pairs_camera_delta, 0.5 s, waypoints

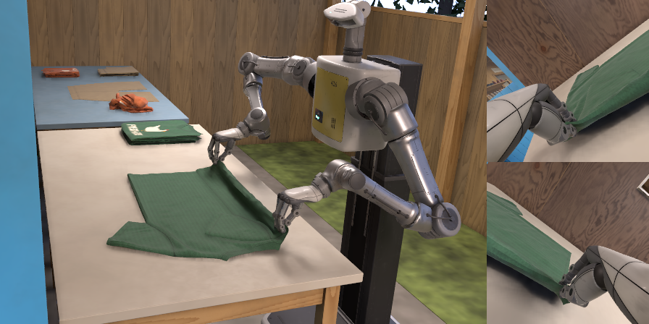R -106 -5 2177, -39 91 18, -86 -28 -43, 0, tips 17 40 135, 25 52 135, 3 51 134, -11 50 131. L 105 184 1638, -38 91 17, 86 28 44, 0, tips 17 -39 135, 25 -54 136, 4 -52 135, -11 -51 131. Base. Camera 749, 5 -95 -32

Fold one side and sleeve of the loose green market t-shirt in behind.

R: position x=+22 y=+20 z=+16 rotation rx=+0.2 ry=+0.3 rz=-0.7 thumb thumb_x=+5 thumb_y=+39 thumb_z=-21 index index_x=-7 index_y=-22 index_z=-11 middle middle_x=+3 middle_y=-10 middle_z=-6 ring ring_x=+0 ring_y=+2 ring_z=+1 | L: position x=+23 y=+21 z=+16 rotation rx=+0.2 ry=+0.3 rz=-0.8 thumb thumb_x=+6 thumb_y=-41 thumb_z=-21 index index_x=-7 index_y=+23 index_z=-12 middle middle_x=+2 middle_y=+11 middle_z=-7 ring ring_x=+0 ring_y=+0 ring_z=+0 | base forward=+0 left=+0 turn_left=+0.0
